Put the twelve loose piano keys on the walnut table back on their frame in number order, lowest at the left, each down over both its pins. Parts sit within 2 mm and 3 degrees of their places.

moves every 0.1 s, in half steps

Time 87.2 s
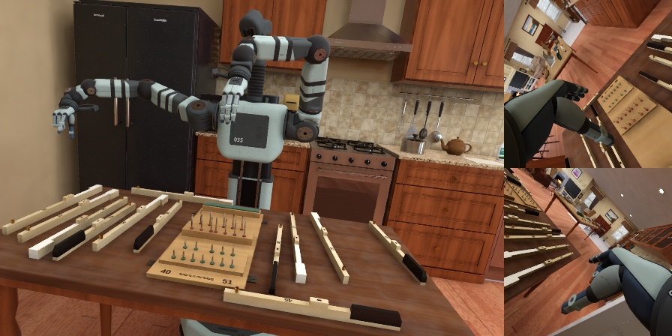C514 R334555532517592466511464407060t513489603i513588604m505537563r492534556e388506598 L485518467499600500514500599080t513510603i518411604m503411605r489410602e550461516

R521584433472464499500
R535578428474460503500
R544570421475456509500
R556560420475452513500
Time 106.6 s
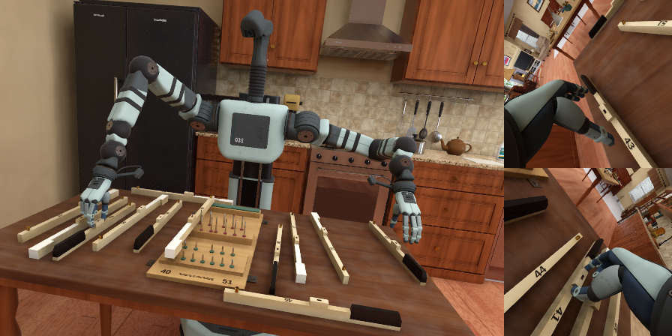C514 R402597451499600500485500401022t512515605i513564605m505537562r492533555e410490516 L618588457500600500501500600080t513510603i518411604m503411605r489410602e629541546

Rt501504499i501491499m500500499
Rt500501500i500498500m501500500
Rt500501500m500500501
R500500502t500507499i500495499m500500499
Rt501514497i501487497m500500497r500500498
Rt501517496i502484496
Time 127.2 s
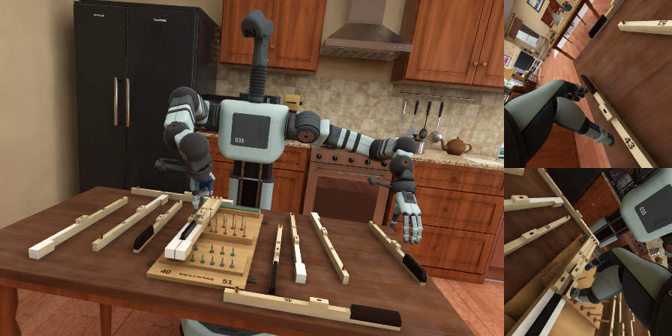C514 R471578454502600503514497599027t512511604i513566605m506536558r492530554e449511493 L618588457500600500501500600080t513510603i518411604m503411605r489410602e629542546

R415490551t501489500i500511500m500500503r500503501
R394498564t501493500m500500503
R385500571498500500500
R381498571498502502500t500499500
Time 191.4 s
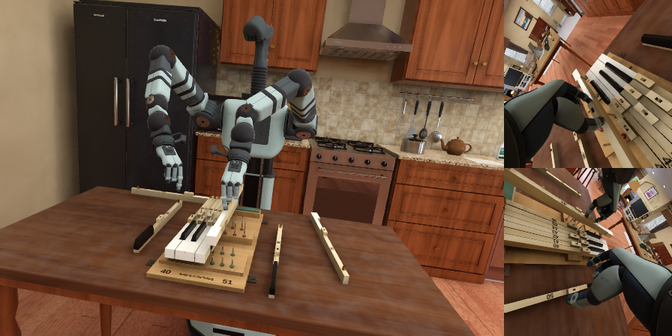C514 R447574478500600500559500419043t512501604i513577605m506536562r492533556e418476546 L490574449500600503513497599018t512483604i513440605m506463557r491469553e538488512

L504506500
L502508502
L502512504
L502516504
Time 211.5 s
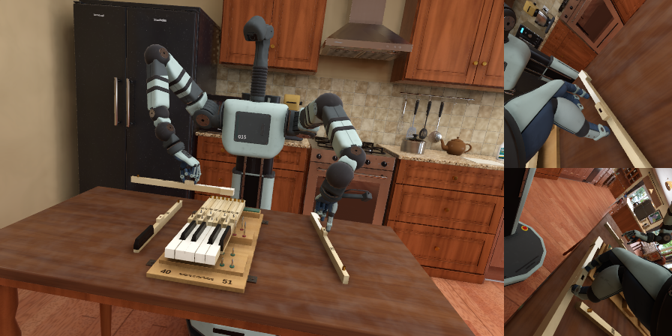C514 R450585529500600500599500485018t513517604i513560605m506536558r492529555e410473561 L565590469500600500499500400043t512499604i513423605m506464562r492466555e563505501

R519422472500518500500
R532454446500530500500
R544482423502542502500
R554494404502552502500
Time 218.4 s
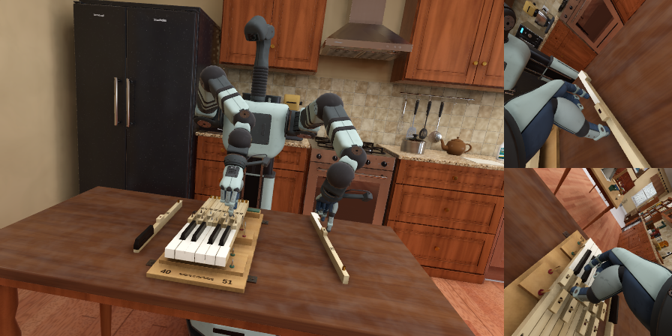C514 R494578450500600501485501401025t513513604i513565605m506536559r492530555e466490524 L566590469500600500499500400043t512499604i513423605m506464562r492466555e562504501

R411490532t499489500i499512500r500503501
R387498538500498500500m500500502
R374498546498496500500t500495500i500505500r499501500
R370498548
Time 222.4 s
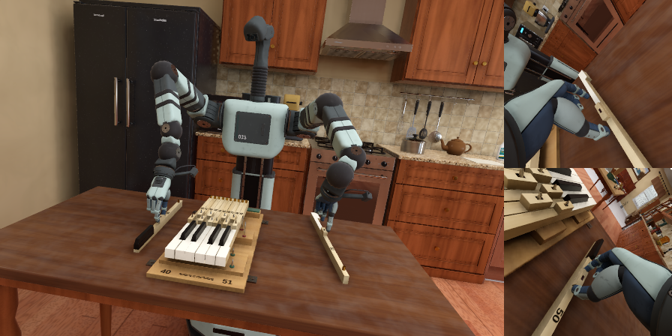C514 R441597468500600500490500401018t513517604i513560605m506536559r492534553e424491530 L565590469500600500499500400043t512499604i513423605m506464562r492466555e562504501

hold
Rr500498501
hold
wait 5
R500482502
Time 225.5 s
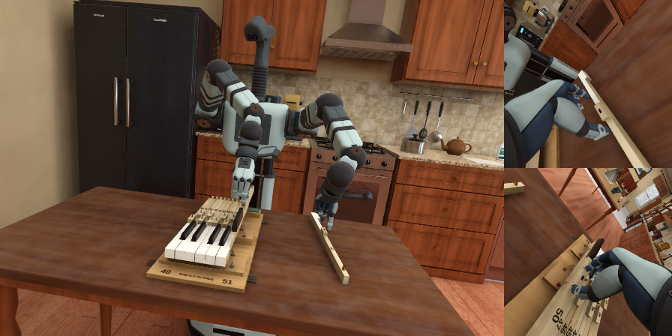C514 R503574458500600503487503401019t513517604i513560605m506536559r492530554e470485528 L566590469500600500499500400043t512499604i513423605m506464562r492466555e562504501

R496498504
hold
hold
hold
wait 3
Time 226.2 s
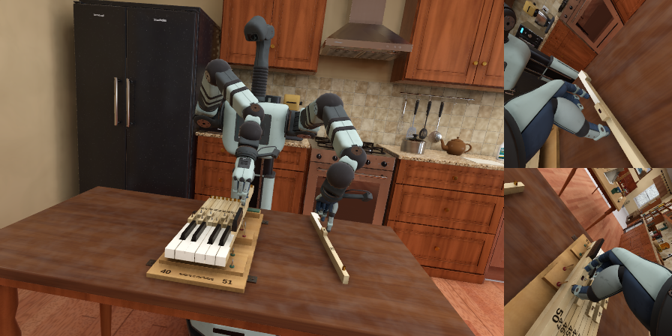C514 R502574458500600503487503401019t513517604i513560605m506536559r492530554e470485528 L566591469500600500499500400043t512499604i513423605m506464562r492466555e562504501

R498502502504500500500
R498506500506500499500
R498508500504500500500
R498506502504500500500
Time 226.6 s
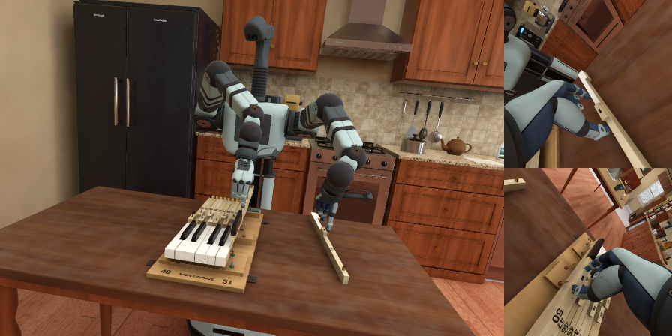C514 R502576457500600506486505401019t513517604i513560605m506536559r492530554e470487527 L566591469500600500499500400043t512499604i513423605m506464562r492466555e562504501

R498508502
R498512502
R498516504
R498516504
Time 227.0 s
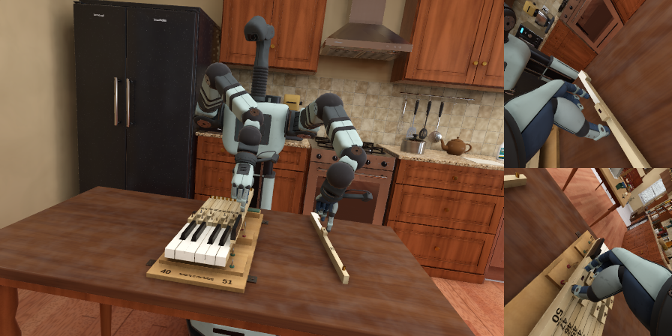C514 R502579458500600507486507401019t513517604i513560605m506536559r492530554e471488526 L566590469500600500499500400043t512499604i513423605m506464562r492466555e562504501

R498510502
R498502502
hold
hold
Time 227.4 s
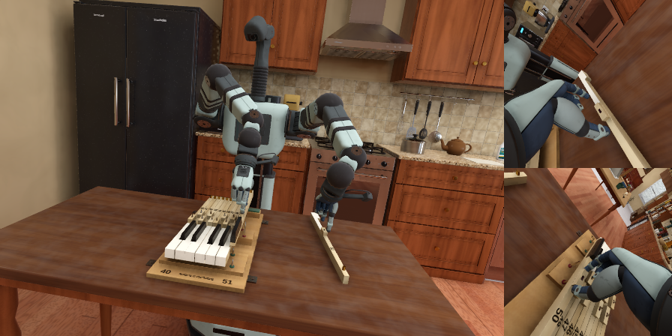C514 R502580458500600507487507401019t513517604i513560605m506536559r492530554e471489526 L566591469500600500499500400043t512499604i513423605m506464562r492466555e562504501

hold
R498506502502500500500
R498514502504500502500
R498518502
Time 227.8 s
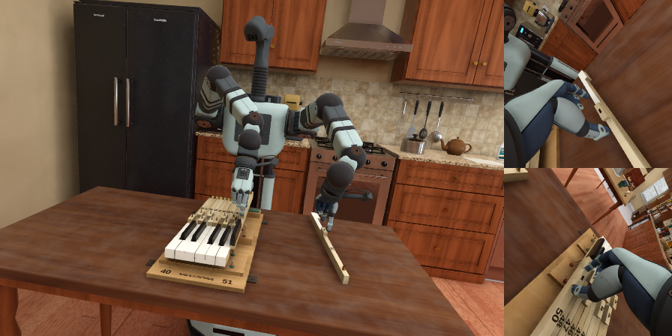C514 R502582457499600509487508401019t513517604i513560605m506536559r492530554e471490525 L566590469500600500499500400043t512499604i513423605m506464562r492466555e562504501

R498516502502502500500e495522487
R498514504500502500500e491522487
R496512504498500500500e493518489
R499512506496500500500
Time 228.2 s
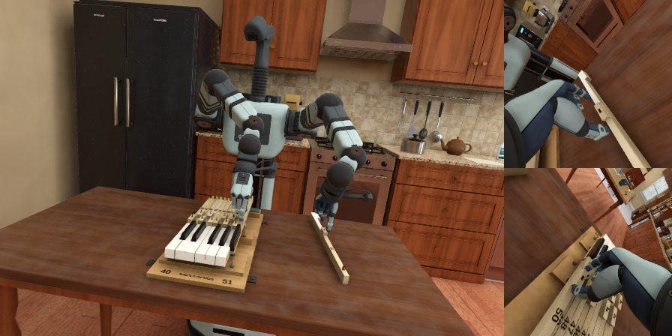C514 R502586457499600508486508401019t513517604i513560605m506536559r492530554e470494523 L566590469500600500499500400043t512499604i513423605m506464562r492466555e562504501

R499510506494500501500
R498508504
hold
hold
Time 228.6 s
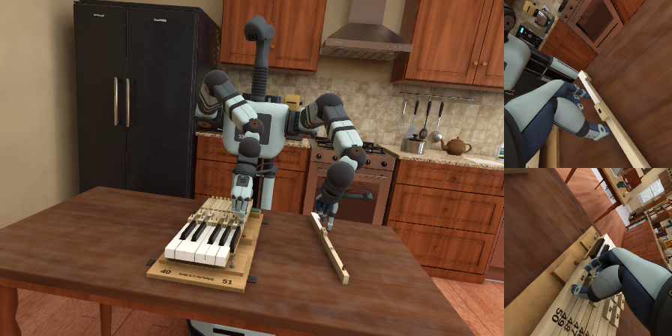C514 R502587458499600506486506401019t513517604i513560605m506536559r492530554e470495523 L566591469500600500499500400043t512499604i513423605m506464562r492466555e562504501

hold
Rt501508499i501492499r500499501
R498500502t499500500i500499500r500500501
R498498502t500499500i500501500r500500499
R498494502r500501499
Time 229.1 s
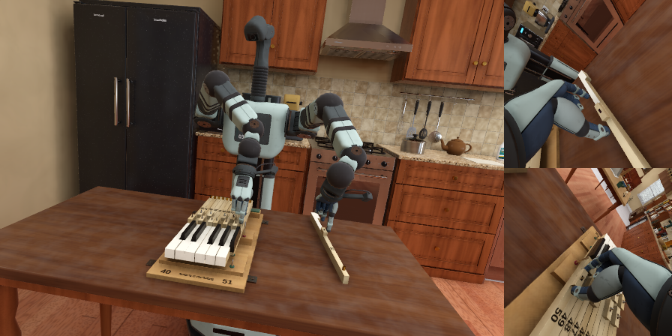C514 R502587458499600506486506401021t512515605i513562605m506536559r492529554e470495522 L566590469500600500499500400043t512499604i513423605m506464562r492466555e562504501

R498478504t500499500i500501500
R496464504i500501500
R488454505500504500500t500495500i500505500m500500501r500501501
R475452507500508500500t500493500i500509500m500500502r500502501
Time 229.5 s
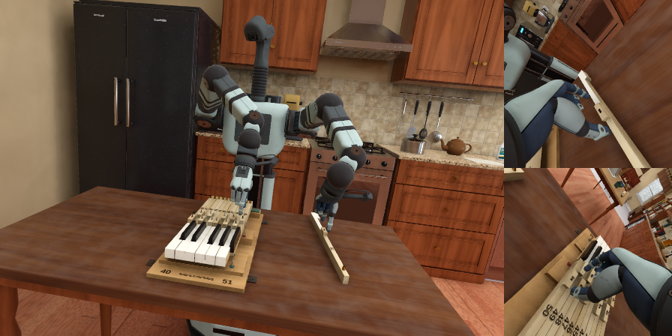C514 R501581458499600506485506401023t512514605i513563605m506536559r492530554e469490524 L566590469500600500499500400043t512499604i513423605m506464562r492466555e562504501

R449466510498514500500t500490500i500511500m500500503r500503501
R425484514498520498500t500490500i500511500
R399494517498528498500
R381494519498534500500r500501501
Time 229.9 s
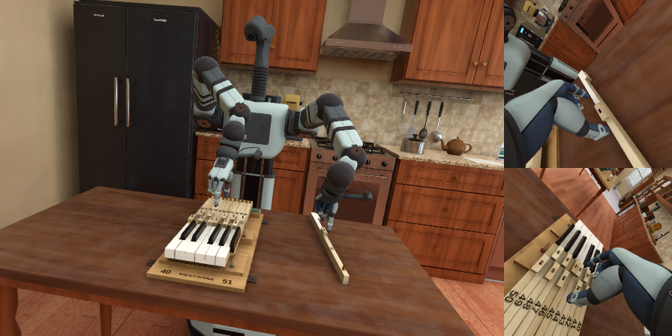C514 R483576461501600504467504406041t512502605i513577605m506536562r492533555e460484527 L566590469500600500499500400043t512499604i513423605m506464562r492466555e562504501

R376494521498536500500m500500501
R376494523498536500500
R376494523498536502500
R374494522498536502500
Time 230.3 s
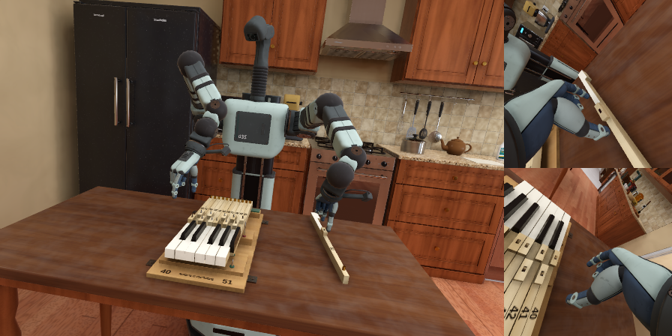C514 R455575465501600502442502418043t512501605i513577605m506536562r492534556e446481530 L566590469500600500499500400043t512499604i513423605m506464562r492466555e563504501

R378494521498534500500
R378494521498534502500e441504512
R391494520498532502500
R409496516498526502500
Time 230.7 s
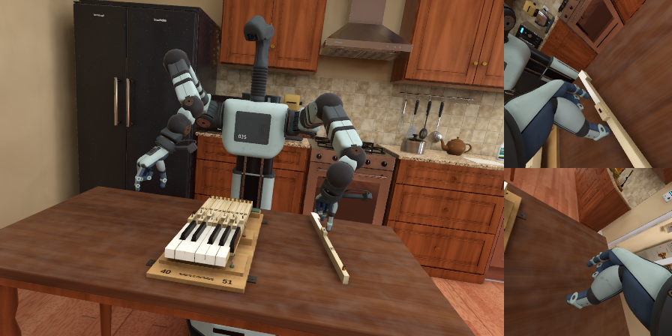C514 R430574469500600500424501435043t512501605i513577605m506536562r492534556e434480533 L565590469500600500499500400043t512499604i513423605m506464562r492466555e563504501

R439496511500518502500 L500498504
R465498508500512500500 L501496506
R485498506
hold
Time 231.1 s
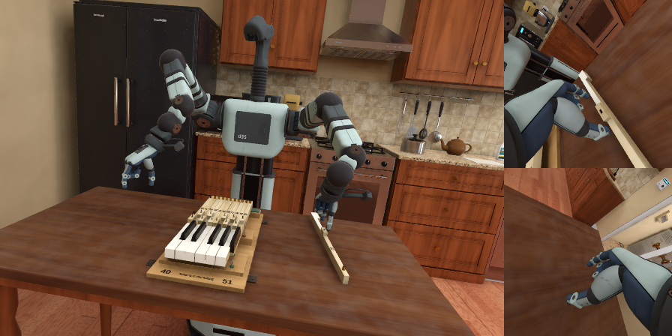C514 R423573470500600500419500441043t512501605i513577605m506536562r492534556e430480535 L565590469500600500499500400043t512499604i513423605m506464562r492466555e562504501

hold
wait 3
R502500502
hold
hold
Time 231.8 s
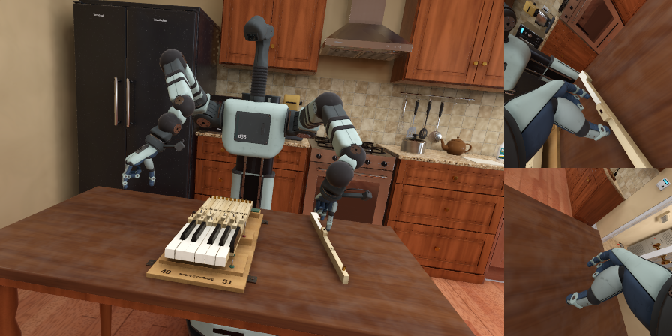C514 R423574470500600500420500441043t512501605i513577605m506536562r492534556e430481534 L565590469500600500499500400043t512499604i513423605m506464562r492466555e562504501

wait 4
L500506504t500496500i500503500
L502514504t500493500i500507500
L502520504t500490500i499510500
L500522504t500489500i499511500
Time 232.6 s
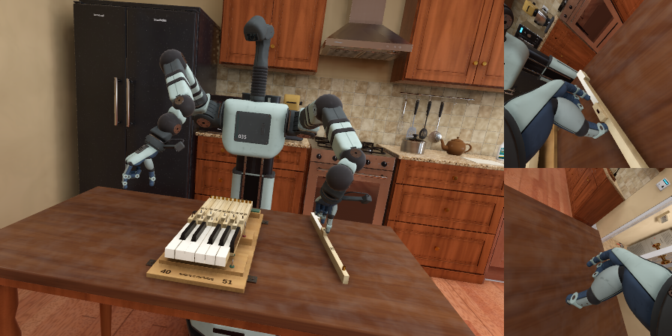C514 R423574470500600500420500441043t512501605i513577605m506536562r492534556e430481534 L566592469500600500499500400036t512494604i513428605m506464562r492466555e562506501

L500518502t500490500i500510500
L500512502t500492500i500505500
L500506504t500499500i500503500
Lt500502500i500503500
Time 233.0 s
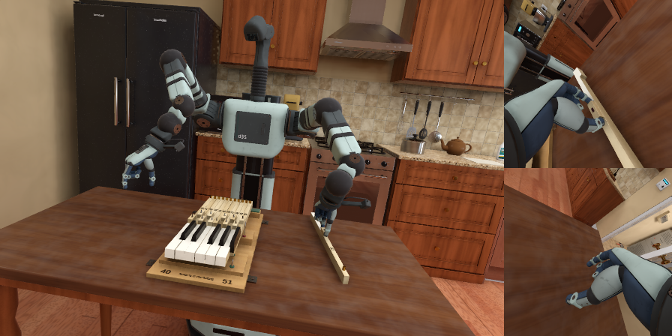C514 R423574470500600500420500441043t512501605i513577605m506536562r492534556e430481534 L566596469500600500499500400021t512484605i512437606m506464562r492466555e562508500

Lt501495499i501509498m500500499r500500499
Lt501488498i502515497m500500497r500500498
Lt501483496i502517495r500500497
Li502516496m500500497
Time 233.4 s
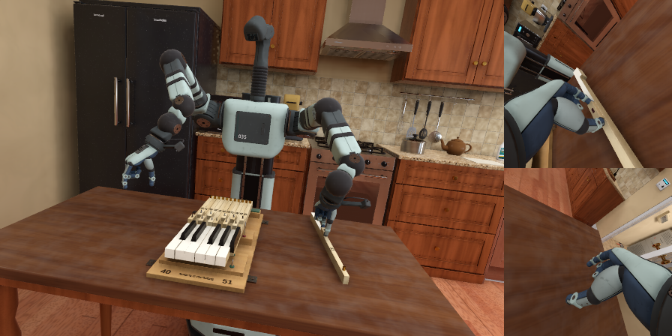C514 R423574470500600500420500441043t512501605i513577605m506536562r492534556e430481534 L566596469500600500499500400019t512484604i512441605m506463559r492466553e562508500

Lt501483496i502517495r500503499
Lr500502500
Lr500502500
Lr500502501
hold
Lr500501501
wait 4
L498482502
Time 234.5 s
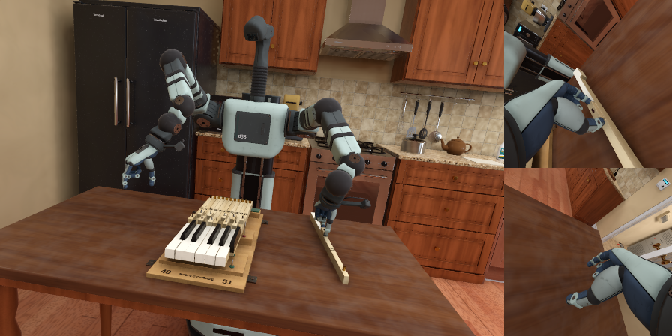C514 R423574470500600500420500441043t512501605i513577605m506536562r492534556e430481534 L566596469500600500499500400019t512484604i512441605m506464558r492470554e562508500

L498462502
L500430502
L498404502500498502500e516438522
L492404501500490502500e525446524
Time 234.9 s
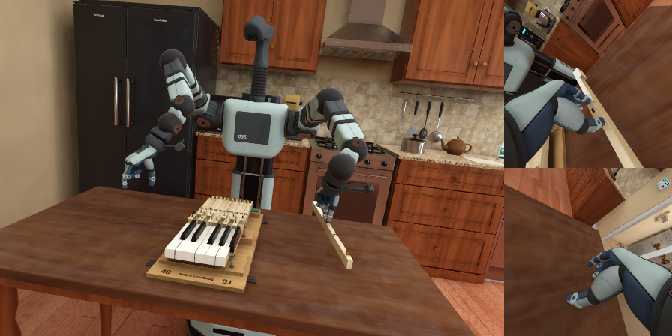C514 R423574470500600500420500441043t512501605i513577605m506536562r492534556e430481534 L566585469500600500499500400019t512484604i512441605m506464558r492470554e563498504

L484422498500478500500
L473454493500464498500
L462480488500448500500
L452494485500432500500
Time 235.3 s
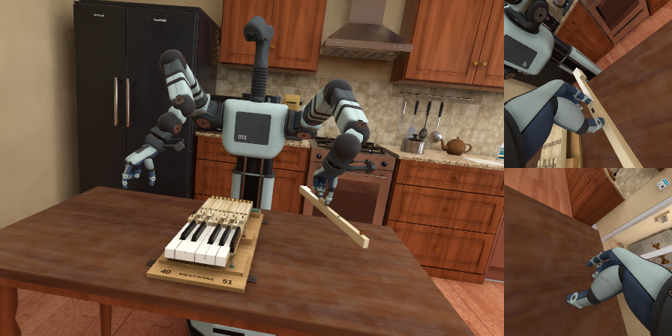C514 R423574470500600500420500441043t512501605i513577605m506536562r492534556e430481535 L560571467500600500526500404019t512484604i512441605m506464558r492470554e571493507

L444496482500422498500
L440496482500416498500
L438498481498414500500
L436498481498414500500
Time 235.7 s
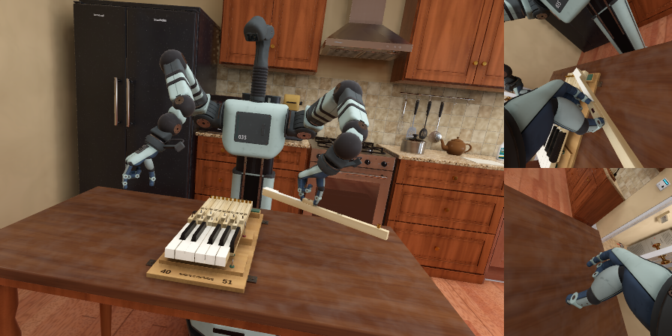C514 R423574470500600500420500441043t512501605i513577605m506536562r492534556e430481535 L547571462500600500578500438019t512484604i512441605m506464558r492470554e580493509

L436498481498414498500
L438496481498414498500
L438498481498414500500
L438498481498412500500
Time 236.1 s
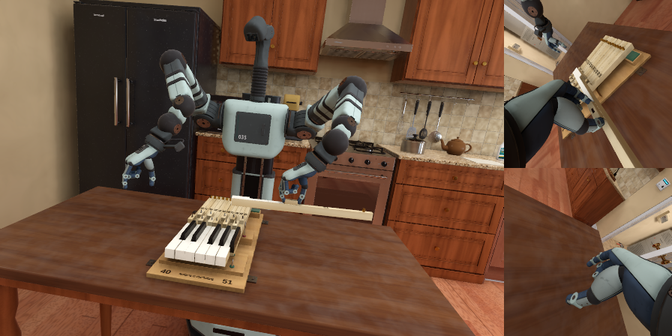C514 R423574470500600500419500441043t512501605i513577605m506536562r492534556e430481535 L533571458501600501600499499019t512484604i512441605m506464558r492470554e583488513

L437498479500412498500e488486503
L435498479500414498500
L436498481498414498500
L438498481498414498500
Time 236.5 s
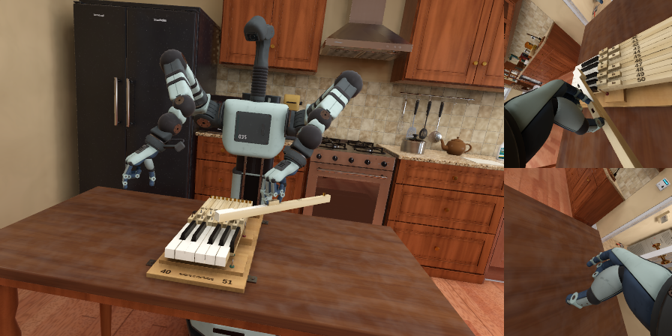C514 R423574470500600500420500441043t512501605i513577605m506536562r492534556e430481534 L519570452501600502579498561019t512484604i512441605m506464558r492470554e577484513

L440498480500416498500
L444500482500422498500
L450502485498432498500
L463506490498448500500
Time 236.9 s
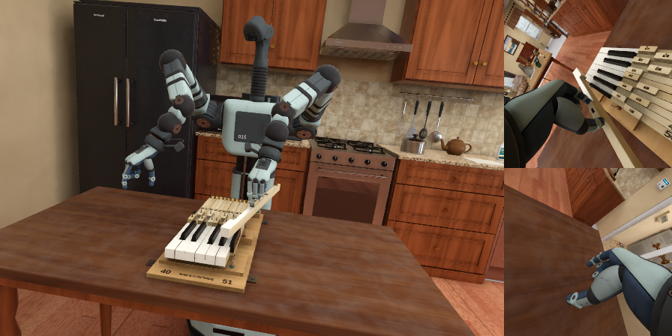C514 R423574470500600500419500441043t512501605i513577605m506536562r492534556e430481534 L508570449501600502538497592019t512484604i512441605m506464558r492470554e558483512

L473512493500462500500
L488512497500478500500
L496508500
L500502502500498500500
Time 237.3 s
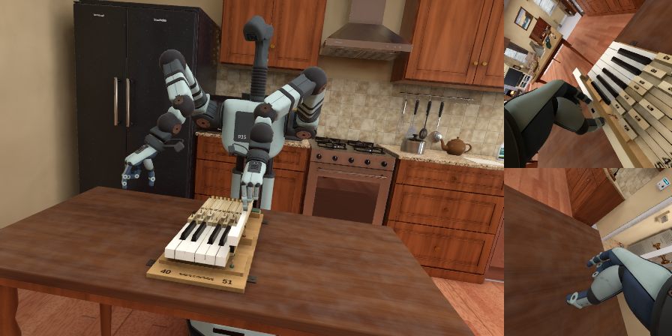C514 R423574470500600500420500441043t512501605i513577605m506536562r492534556e430481534 L503573447500600502514498599019t512484604i512441605m506464558r492470554e550485511

L502500502
hold
hold
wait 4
L502504500502500502500
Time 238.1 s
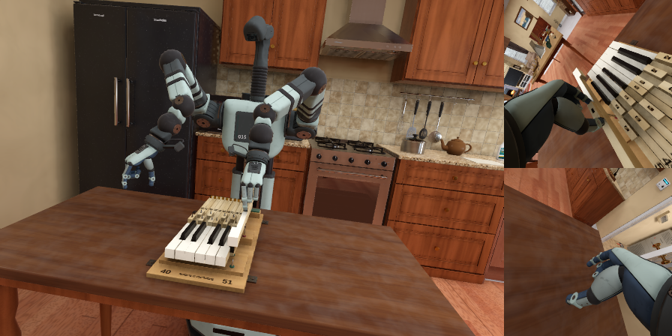C514 R423574470500600500420500441043t512501605i513577605m506536562r492534556e430481534 L503573447500600502514498599019t512484604i512441605m506464558r492470554e549485511

L504512498
L504516500502500502500
L502516502
L502516502
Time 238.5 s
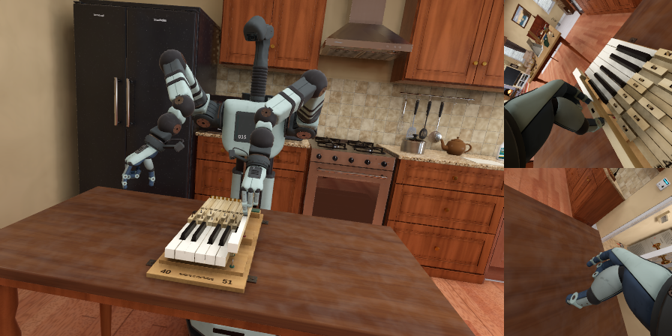C514 R423574470500600500420500441043t512501605i513577605m506536562r492534556e430481534 L503577446499600504514496599019t512484604i512441605m506464558r492470554e550488509

L500516502
L500510502
hold
hold
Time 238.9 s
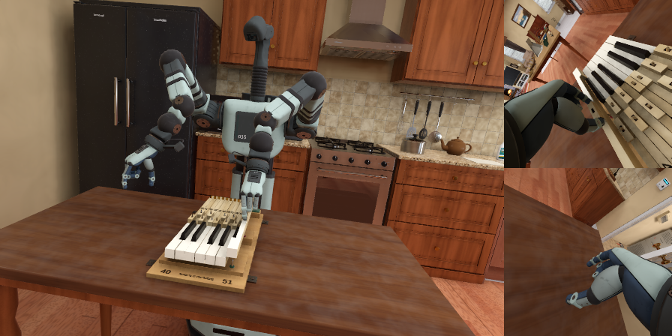C514 R423574470500600500420500441043t512501605i513577605m506536562r492534556e430481534 L503579446499600504514496599019t512484604i512441605m506464558r492470554e549489509

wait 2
L502506502502500500500
L502514500
L500516500502500502500
L500514502502502502500
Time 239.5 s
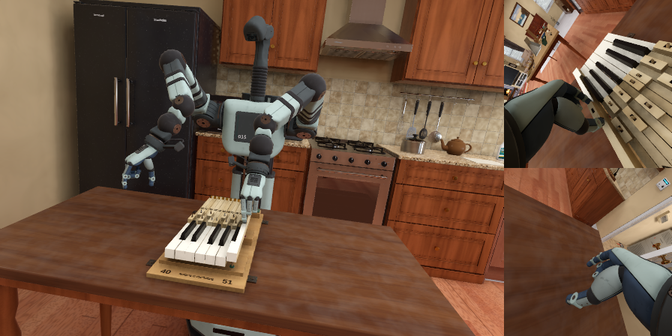C514 R423574470500600500420500441043t512501605i513577605m506536562r492534556e430481534 L503582446498600505514495599019t512484604i512441605m506464558r492470554e549491508

L502514504500502500500
L502512504
L500512504496500500500
L500512504494500501500
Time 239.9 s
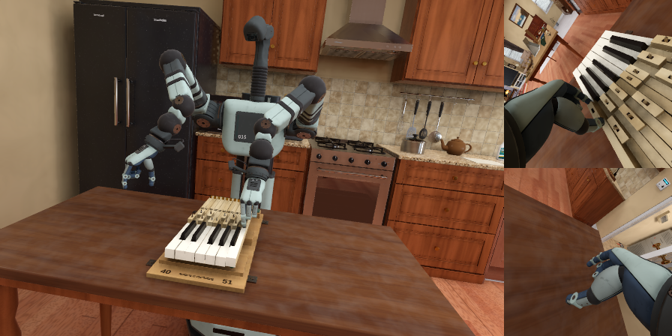C514 R423574470500600500420500441043t512501605i513577605m506536562r492534556e430481534 L503585446498600505515495599019t512484604i512441605m506464558r492470554e549493507

hold
hold
hold
L500500502t500491498i501509498r500501501
Lt501500500i500501500r500500501
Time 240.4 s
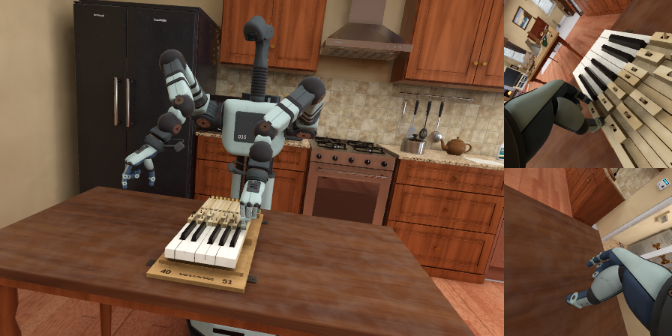C514 R423574470500600500420500441043t512501605i513577605m506536562r492534556e430481534 L503586446498600503515498599019t512484604i512441605m506464558r492470554e548493507

L502498502t500501500i500499500r500500499
L502494502r500499499
L502480502t499500500i500499500e506498499
L502466502t500501500i500499500
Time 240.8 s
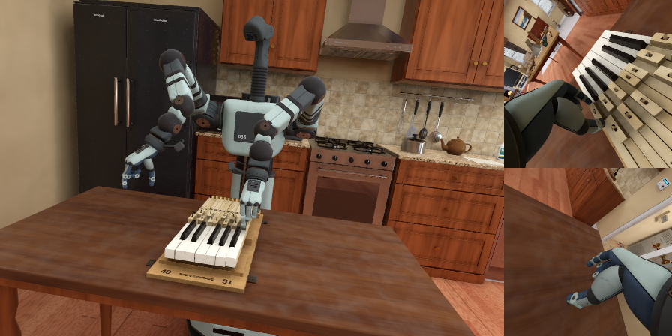C514 R423574470500600500420500441043t512501605i513577605m506536562r492534556e430481534 L503586446498600503515498599022t512486604i512439605m506464558r492470553e549492507

L512456501t500504500i500494500m500500501r500499501
L522450500t500507500i500491500m500500503r500498502
L544456497498500500500t500510500i500488500r500497502
L568468493t501510500i501489500m500500503
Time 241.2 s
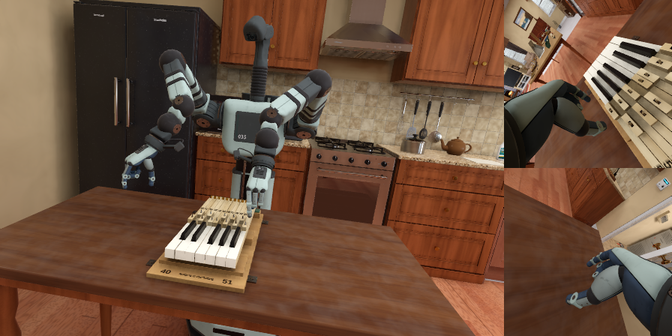C514 R423574470500600500420500441043t512501605i513577605m506536562r492534556e430481534 L506576446498600502515498599030t512491604i512432605m506464560r492468555e555486510

L589470488498500498500
L603468487
L595470488t500501500
L580474491i500499500
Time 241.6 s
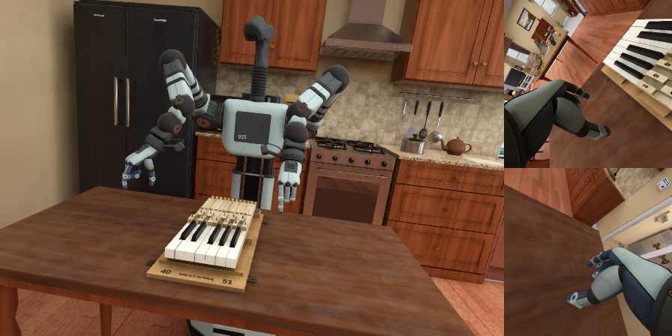C514 R423574470500600500420500441043t512501605i513577605m506536562r492534556e430481534 L529569442499600501515499599043t513499604i513423605m506464562r492467555e570482513

L554482494498500498500
L532488497
hold
L504496502
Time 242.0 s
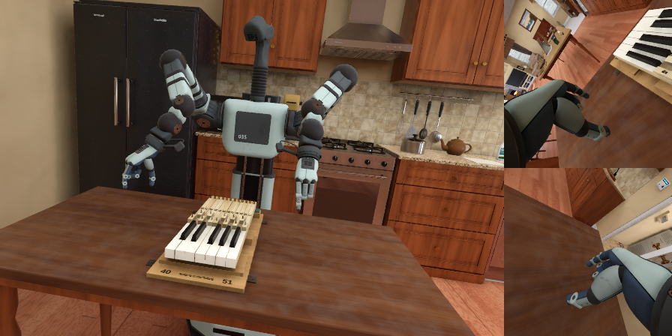C514 R423574470500600500419500441043t512501605i513577605m506536562r492534556e430481534 L537566441500600500515500599043t513499604i513423605m506464562r492467555e575480515

hold
hold
hold
hold
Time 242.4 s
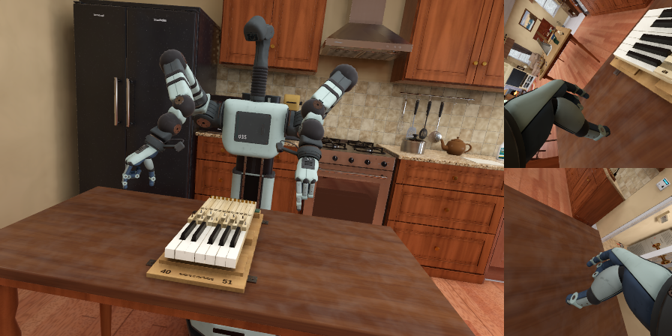C514 R423574470500600500420500441043t512501605i513577605m506536562r492534556e430481534 L537566441500600500515500599043t513499604i513423605m506464562r492467555e575480516

hold
hold
hold
hold
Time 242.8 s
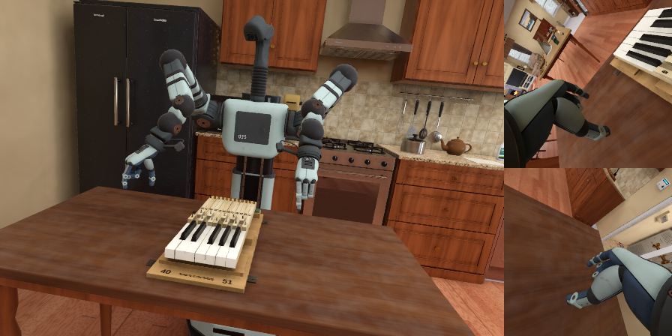C514 R423574470500600500420500441043t512501605i513577605m506536562r492534556e430481534 L537566441500600500515500599043t513499604i513423605m506464562r492467555e575480516

done
